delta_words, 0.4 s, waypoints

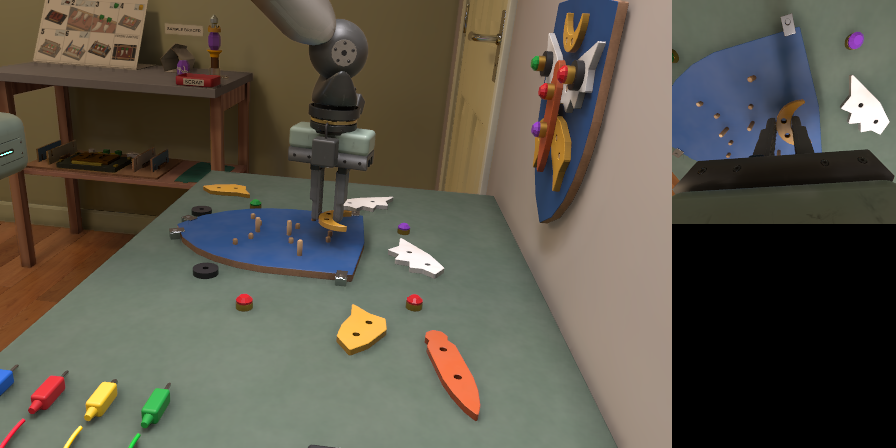R 5 280 781, -1 100 0, 96 1 -26, 21. Camera 332, 2 36 93, 100 -6 0

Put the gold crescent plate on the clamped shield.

R right 4 down 8 away 3 ccw 1 close 2
